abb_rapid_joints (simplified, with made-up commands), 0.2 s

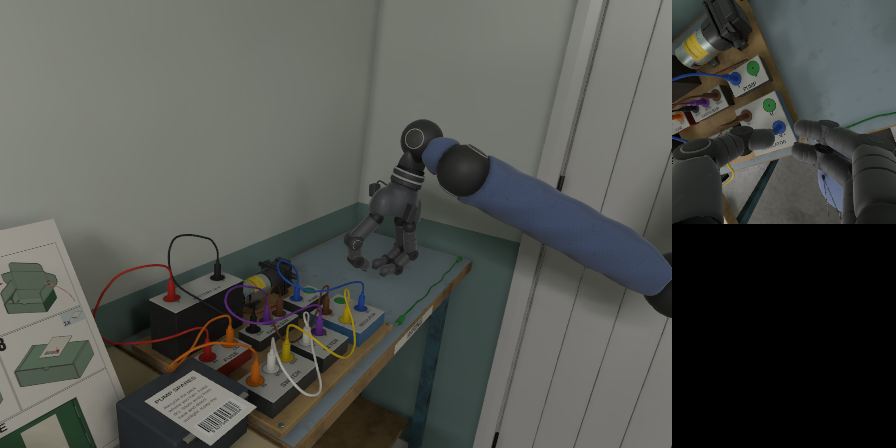R joints 13 0 1 103 27 -104 115, 774 -262 933, 23 11 -97, -75 -61 -25, 20, tips 0 -22 159, 15 21 160, -15 20 160. Torso joints 932. Base. Camera 742 553 1304, 13 -94 -33, -98 -16 8
MoveAbsJ [13.3,0.3,0.9,103.0,26.7,-104.0,115.4], v10, fine, tool0;
g_MoveTo 20.2;
Set_thumb [0.0,-22.3,158.5];
Set_index [15.2,20.8,160.0];
Set_middle [-15.2,20.1,160.1];
Set_torso [932.4];
Set_base [0.0,0.0,0.0];

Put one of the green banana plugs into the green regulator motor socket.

MoveAbsJ [11.4,2.9,-1.2,103.6,32.2,-106.9,127.3], v200, fine, tool0;
g_MoveTo 20.5;
Set_thumb [0.0,-22.6,158.9];
Set_index [15.2,20.8,159.7];
Set_middle [-15.2,20.0,159.5];
Set_base [-0.1,0.0,0.0];
